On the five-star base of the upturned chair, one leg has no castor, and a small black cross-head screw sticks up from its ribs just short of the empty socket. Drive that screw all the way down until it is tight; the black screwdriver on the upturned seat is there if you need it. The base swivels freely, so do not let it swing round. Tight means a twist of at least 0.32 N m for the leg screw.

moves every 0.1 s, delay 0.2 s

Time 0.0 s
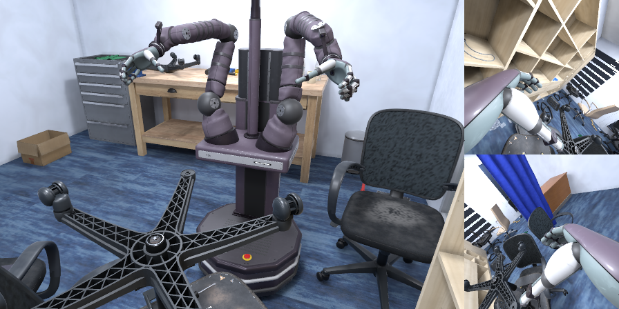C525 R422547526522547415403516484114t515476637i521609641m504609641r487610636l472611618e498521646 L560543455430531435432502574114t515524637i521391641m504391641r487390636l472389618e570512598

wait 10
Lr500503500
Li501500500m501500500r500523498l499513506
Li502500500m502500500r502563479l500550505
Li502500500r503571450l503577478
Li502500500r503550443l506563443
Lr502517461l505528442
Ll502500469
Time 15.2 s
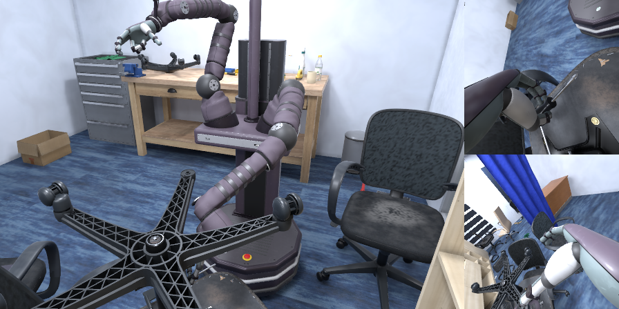C525 R422522526522547415403516484114t515475637i524609641m506609641r491532570l478531563e498497646 L465697437478592466559485420015t516473639i524445640m507443640r491463557l477465552e544593489

hold
hold
hold
hold
hold
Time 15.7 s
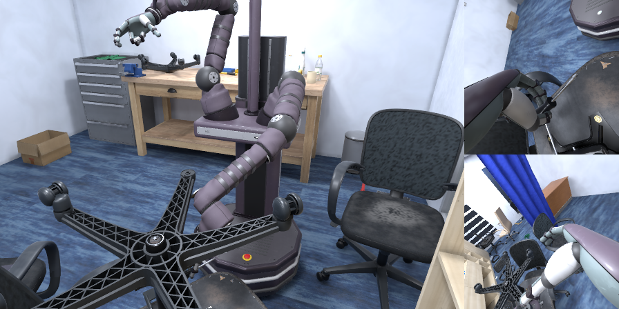C525 R422518526522547415403516484114t515475637i524609641m506609641r491532570l478531563e498491646 L465693437478592467559485420015t516473639i524445640m507443640r491463557l477465552e543588490

hold
hold
hold
hold
hold
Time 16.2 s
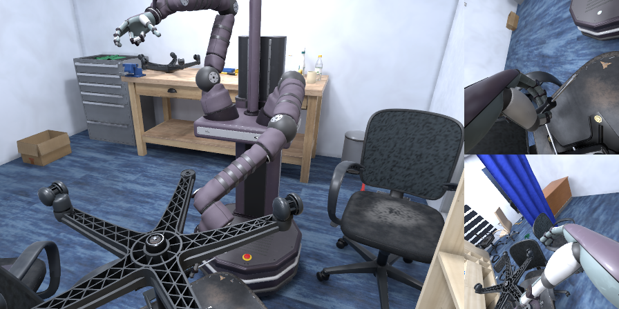C525 R422518526522547415403516484114t515475637i524609641m506609641r491532570l478531563e498491646 L465693437478592466559485420015t516473639i524445640m507443640r491463557l477465552e543588490

hold
hold
hold
hold
R501500499501499500500t500505502i500494500m500494500 L506497505500500504500m499517491
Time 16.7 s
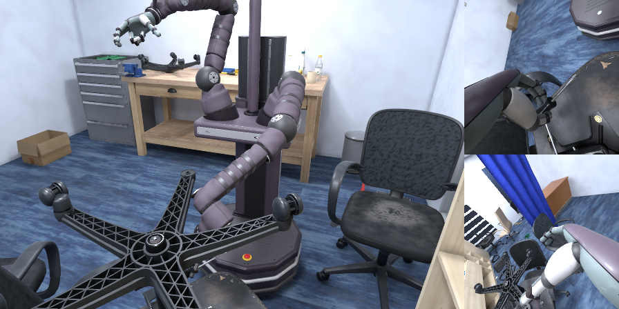C525 R422518526522547415403516484114t515475637i524609641m506609641r491532570l478531563e498491646 L465692437478592466559485420015t516473639i524445640m507443640r491463557l477465552e543588490

R501501496502497500500t500511502i500488500m500488500 L514495510501500508500
R502503489504493500500t500511502i500488500m500488500 L529487517501500515500
R502506483505490501500t500513501i500489500m500488500 L541477523502500521500
R503508476507486501500t500512500i500488500m500488500 L552463524501499524500
R504510471509483502500t500511500i500488500m500488500 L556452522500498524500
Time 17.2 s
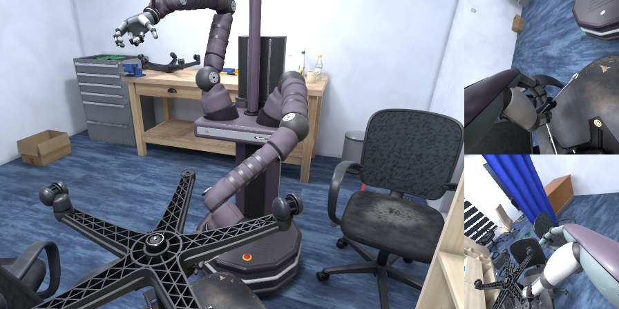C525 R423519522528551419404517477088t515490640i524594641m506594641r491532570l478531563e493489645 L474688443463587468560496420015t516474639i524445640m507443640r491463557l477465552e561585486

R504511468509481502500t500509500i500488500m501488500 L557443517499497521500
R504513467508480502500t500512500i500488500m501488500 L555438512499498517500
R504513467507480502500t500512500i500489500m500488500 L551434506498500514500
R504514467507479502500i500495500m500495500 L547432503498502513500
R504514467506479502500t500499500 L542429502497503511500
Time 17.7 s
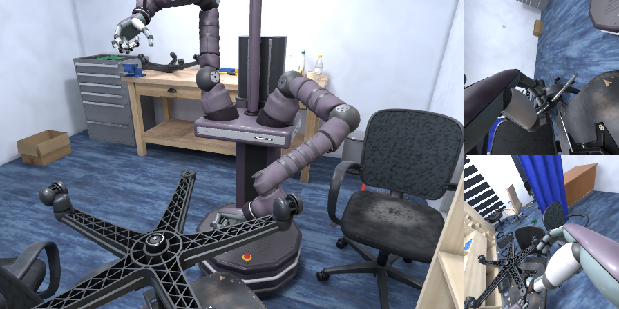C525 R425524510545560434412518456054t515507640i524576641m507576641r491532570l478531563e472484638 L493667448444576465562510422015t516474639i524445640m507443640r491463557l477465552e600578492

R505516467505478502500t500503500i499495499m500496499r500500499l500500498 L536427502497505510500
R506516468503478502500t500499500i500498500m500498500r500500501l500500499 L525424504496508510500
R506517470501478502500t500502500i500499500m500499500r500500501 L515422507496510510500
R505517471500478502500t500511499i500495499m500494499r500500498l500500499 L501422510496512509500
R505517472499478501500t500502500i500501500m500501500r500500499l500500501 L489423513496514508500
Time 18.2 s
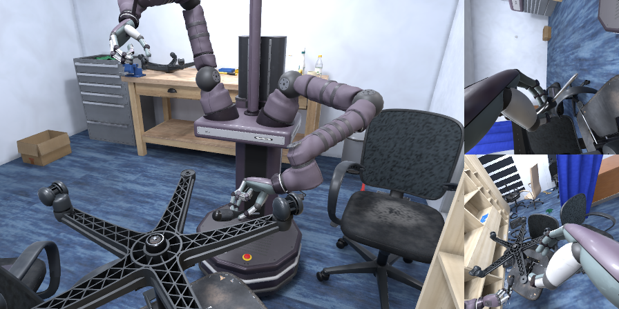C525 R428532496562566458431520430047t515510640i524572641m506572640r491532571l478531562e453483623 L506633449430564468552515416015t516474639i524445640m507443640r491463557l477465552e618568502

R505517473498478501500t500506499i500497499m500497499r500500499l500500499 L475428516496516508500
R506517474497478501500t500495500i500503501m500503501r500500501l500500501 L465432518495516508500
R506517475496478501500r500500501 L457436520495516507500
R506517476495479501500 L452439522495516506500
R506517477494479500500m500501500 L448442523495516505500
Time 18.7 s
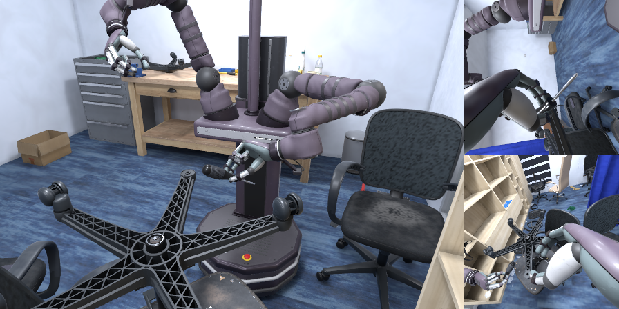C525 R431539487570567475454517413043t515513640i524571641m506571640r491532570l478531562e441485606 L496607456419555479534514407015t516474639i524445640m507443640r491463557l477465552e615560500

R507517478493479500500 L446444523494516504500
R507517479492479500500 L445445524493515504500
R507517481491480499500 L445446525493515503500
R506515484492482499500 L448448525493513503500
R505513486493485499500 L453452523493512502500
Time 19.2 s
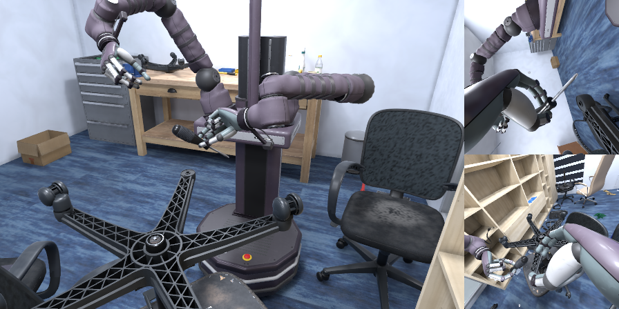C525 R434547477575565493485507401045t515512640i524572641m506572641r491532570l478531562e432491590 L471582467413549495509506401015t516474639i524445640m507443640r491463557l477465552e599553492

R504509490494489499500 L464462519494509502500
R503506494496492499500 L476473514496506501500
R502503497 L488485509498503501500
hold
L499497502
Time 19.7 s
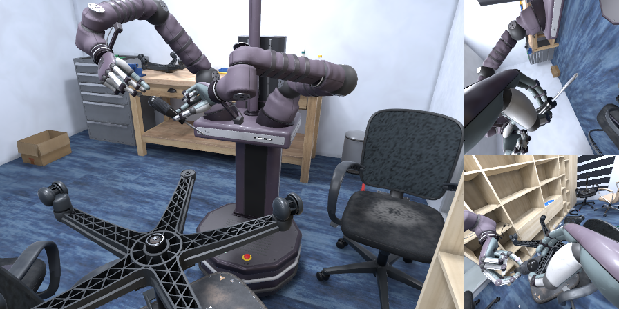C525 R435550474577564499498500400045t515512640i524572641m506572641r491532570l478531562e427497582 L459569473412548501499500400015t516474639i524445640m507443640r491463557l477465552e586547489

hold
hold
hold
hold
R501499502
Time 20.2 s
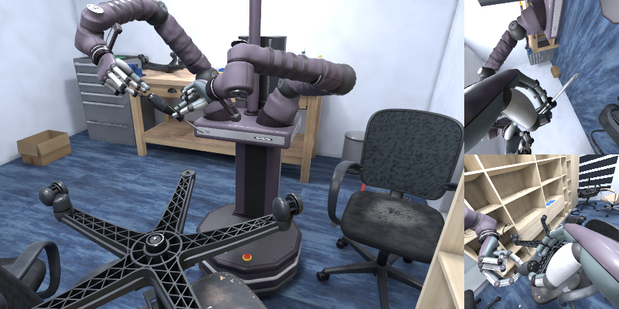C525 R435550474577564499498500400045t515512640i524572641m506572641r491532570l478531562e427497582 L458569474412547501499500400015t516474639i524445640m507443640r491463557l477465552e585547489

R502498502
hold
hold
hold
hold
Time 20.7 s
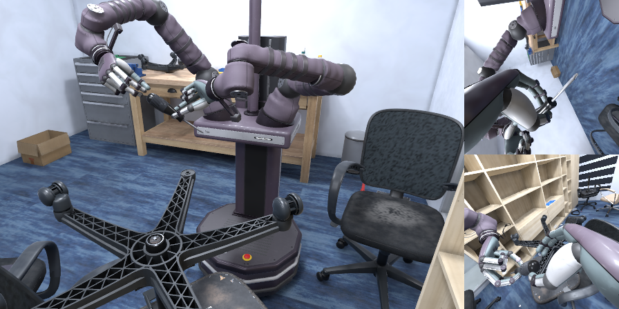C525 R435550474577564499498500400045t515512640i524572641m506572641r491532570l478531562e427497582 L459569474412547501499500400015t516474639i524445640m507443640r491463557l477465552e585547489

hold
hold
hold
Lt502470489i496517492m498518490
hold
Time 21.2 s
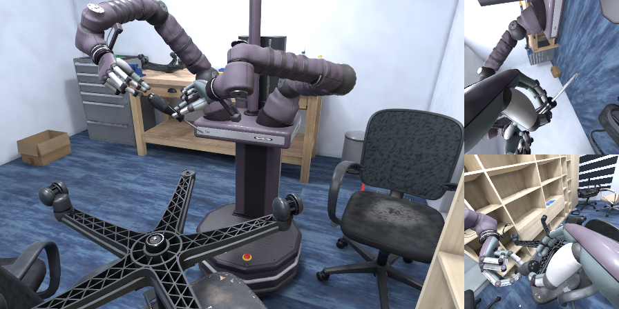C525 R435550474577564499498500400045t515512640i524572641m506572641r491532570l478531562e427497582 L459569474412547501499500400015t516474639i524445640m507443640r491463557l477465552e585547489

hold
hold
hold
hold
hold
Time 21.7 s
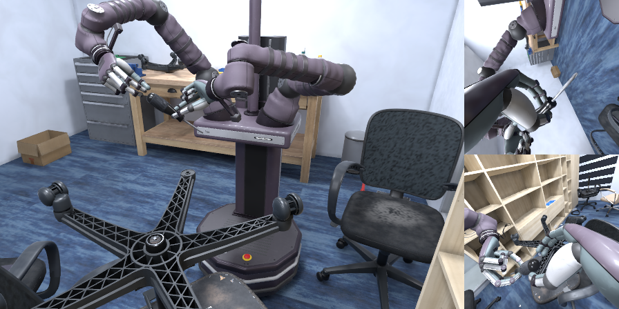C525 R435550474577564499498500400045t515512640i524572641m506572641r491532570l478531562e427497582 L459569474412547501499500400015t516474639i524445640m506443640r491463557l477465552e585547489

hold
hold
hold
hold
R502502501
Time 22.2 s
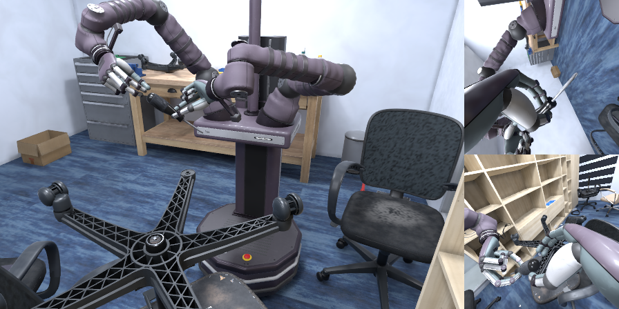C525 R435550474577564499498500400045t515512640i524572641m506572641r491532570l478531562e427497582 L459569474412547501499500400015t516474639i524445640m506443640r491463557l477465552e585547489

R504505501499500499500
R509511500500500497500
R513516499500500496500
R520521498500500496500
R525523499500500497500
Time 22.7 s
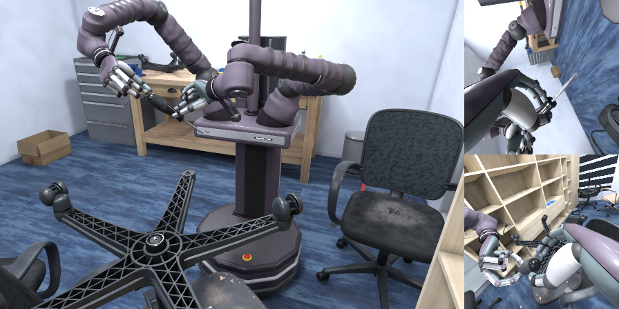C525 R438553474578562499498500400045t515512640i524572641m506572641r491532570l478531562e426497582 L459569474412547501499500400015t516474639i524445640m506443640r491463557l477465552e585547489

R527521500
R525518501 L501499501
R519513501
R513508501
R507504501
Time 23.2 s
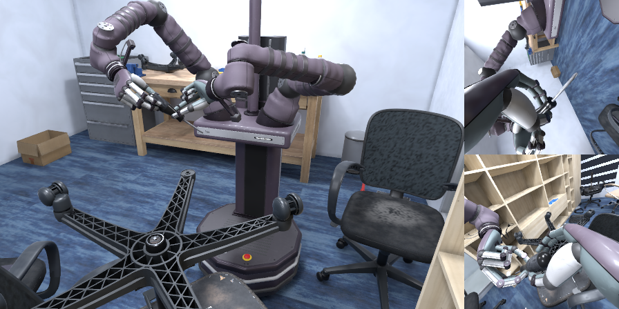C525 R447562473580560499499500400045t515512640i524572641m506572641r491532570l478531562e426498581 L459569474412547501499500400015t516474639i524445640m506443640r491463557l477465552e585547489

hold
Lt501470490m499517491
hold
hold
hold
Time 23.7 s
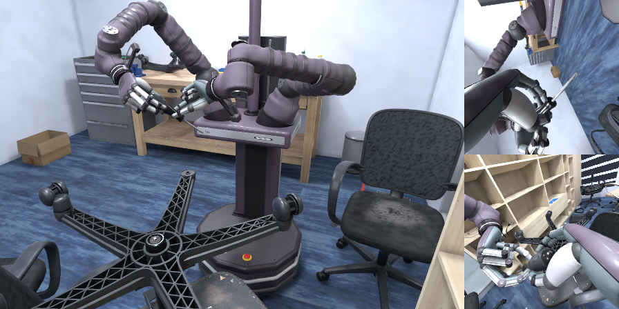C525 R449563473580560499498500400045t515512640i524572641m506572641r491532570l478531562e426498581 L459569474412547501499500400015t516474639i524445640m507443640r491463557l477465552e585547489

Rt500505500i500495500m500495500
hold
Rt500505500i500494500m500495500
Rt500504500i500494500m500495500
R501499501t500504500i500494500m500495500
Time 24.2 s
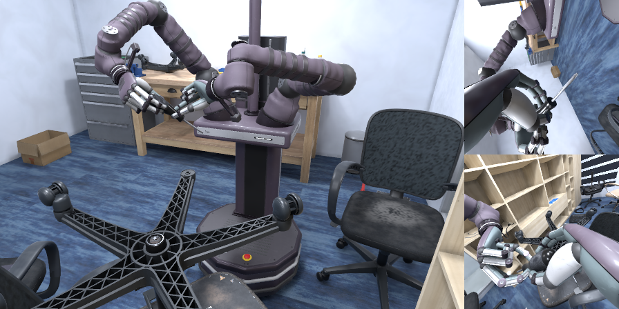C525 R449563473580560499498500400036t515516640i524567641m506567641r491532570l478531562e426498581 L459569474412547501499500400015t516474639i524445640m507443640r491463557l477465552e585547489

Rt500504500i500494500m500495500
Rt500504499i500497499m500498499
Rt501517497i499492497m500493497r500501497l500501498
Rt502530492i498487494m499487494r500500496l500500497
Rt503534490i497484494m499485493r500500496l500500497
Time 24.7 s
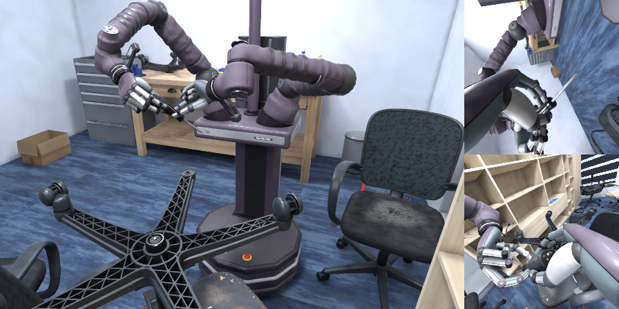C525 R449563473580560499498500400030t515518640i524562641m507563640r491532569l478532562e426498581 L459569474412547501499500400015t516474639i524445640m507443640r491463557l477465552e585547489

Rt503534490i497482494m499483493r500501496l500500497
Rr500501496l500501497
Rl500501497
Rt503534489i497483493r500501497l500501497
Lt500469490i497516493
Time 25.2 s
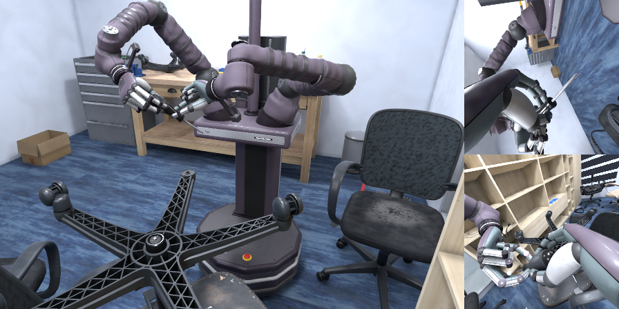C525 R449563473580560499498500400027t515519640i524561641m506563640r491533563l478533557e426498581 L459569474412547501499500400015t516474639i524446640m507443640r491463557l477465552e585547489

Rr500501497l499501497
hold
Rr500501497
Rr500502498l500501499
hold
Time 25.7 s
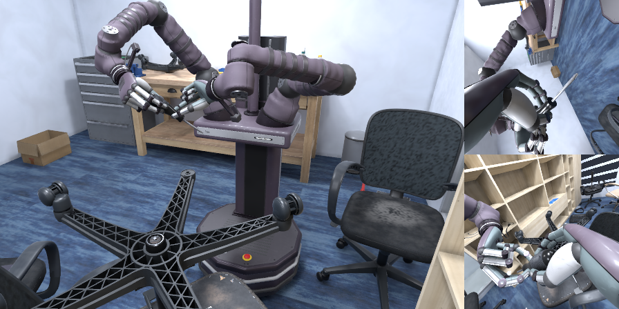C525 R449563473580560499498500400027t515520640i523561641m506563640r491535559l477534553e426498581 L459569473412547501499500400015t516474640i524446640m507443640r491463557l477465552e585547489

hold
hold
hold
hold
hold
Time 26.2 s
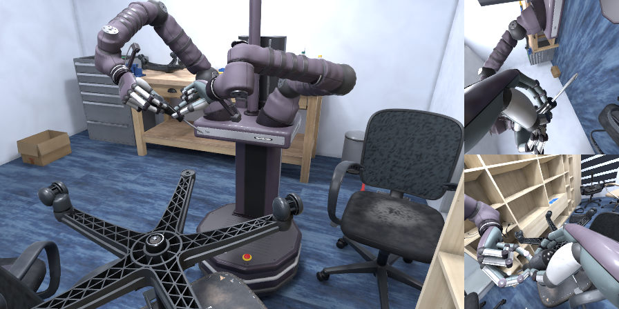C525 R449563473580560499498500400027t515520640i523561641m506563640r491536557l477535553e426498581 L459569473412547501499500400015t516474640i524446640m507443640r491463557l477465552e585547489

hold
hold
hold
hold
hold
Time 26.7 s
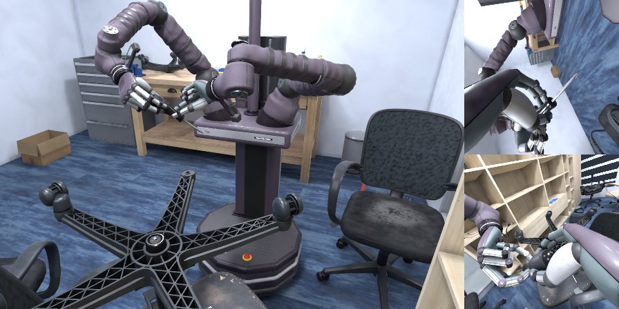C525 R449563473580560499498500400027t515520640i523561641m506563640r491536557l477535553e426498581 L459569473412547501499500400015t516474640i524446640m507443640r491463557l477465552e585547489

hold
hold
hold
hold
hold
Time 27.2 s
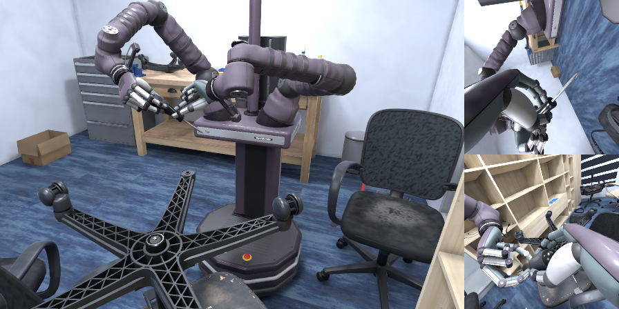C525 R449563473580560499498500400027t515520640i523561641m506563640r491536557l477535553e426498581 L459569473412547501499500400015t516474640i524446640m507443640r491463557l477465552e585547489

hold
Lt499469489
Rt502534489l500501499
hold
hold
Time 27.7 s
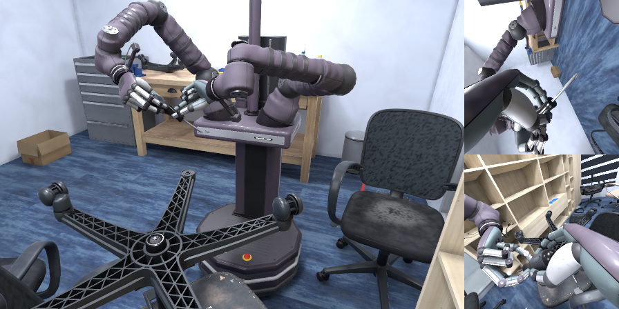C525 R449563473580560499498500400027t515520640i523561641m506563640r491536557l477535552e426498581 L459569473412547501499500400015t516474640i524446640m507443640r491463557l477465552e585547489

hold
hold
hold
hold
Lt499473491i497513494m499514492
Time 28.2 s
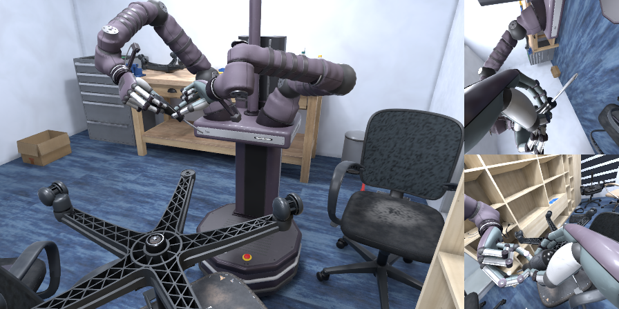C525 R449563473580560499498500400027t515520640i523561641m506563640r491536557l477536552e426498581 L459569473412547501499500400015t516474640i524446640m507443640r491463557l477465552e585547489

Lt499489497i499506498m499506497
Lt500501500i500499500m500499500
Lt500503500i500497500m500497500
Lt500504500i500495500m501495500
Lt499513500i501485500m500485500r500502504l500502504
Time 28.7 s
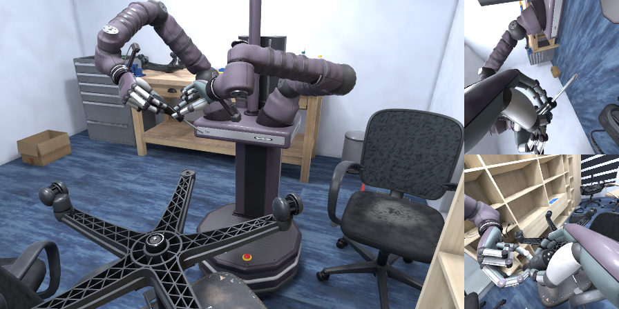C525 R449563473580560499498500400027t515520640i523561641m506563640r491536557l477536552e426498581 L459569474412547501499500400019t516477640i524444641m506442640r491463557l477465552e585547489

Lt499524500i500475500m500477501r500504508l501503506
Lt500520500i500478500r500503509l501503508
Lt500511499m500489500r500502508l500501506
Ll500500504
Lr500501503l500500502
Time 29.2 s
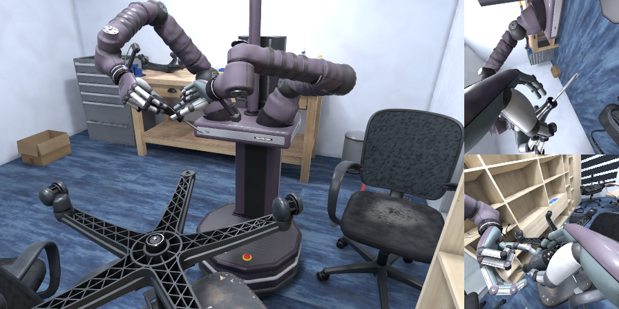C525 R449563473580560499498500400027t515520640i523561641m506563640r491536557l477536552e426498581 L459569474412547501499500400067t515500640i524417641m507418641r491467567l478468560e585547489

hold
Lr500500501
hold
hold
L505497501l500500501
